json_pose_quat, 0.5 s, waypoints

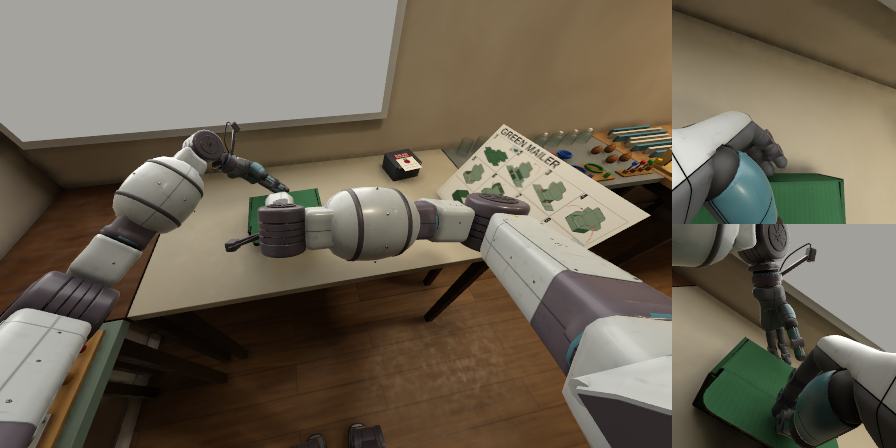R 598 61 124, 24 1 -97, 97 2 24, 0, tips 21 55 152, 30 67 155, 6 62 154. L 784 68 105, -44 -78 -45, -70 -3 72, 80, tips 21 -8 153, 30 -108 155, 6 -108 155. Base. Head -10 50. Camera 176 -13 618, 63 -11 -77, -17 -98 0
{"right": {"position": [0.598, 0.061, 0.124], "rotation": [0.085, 0.694, 0.709, 0.088], "gripper": 0.000, "thumb": [0.021, 0.055, 0.152], "index": [0.030, 0.067, 0.155], "middle": [0.006, 0.062, 0.154]}, "left": {"position": [0.784, 0.068, 0.105], "rotation": [0.522, 0.716, -0.462, 0.033], "gripper": 0.080, "thumb": [0.021, -0.008, 0.153], "index": [0.030, -0.108, 0.155], "middle": [0.006, -0.108, 0.155]}, "base": [0.000, 0.000, 0.000], "head": [-0.174, 0.874]}

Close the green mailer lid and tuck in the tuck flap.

{"right": {"position": [0.603, 0.062, 0.058], "rotation": [0.213, 0.666, 0.681, 0.219], "thumb": [0.023, 0.063, 0.149], "index": [0.029, 0.059, 0.152], "middle": [0.006, 0.060, 0.152]}, "left": {"rotation": [0.522, 0.716, -0.463, 0.033], "thumb": [0.021, -0.007, 0.154], "middle": [0.006, -0.107, 0.155]}}
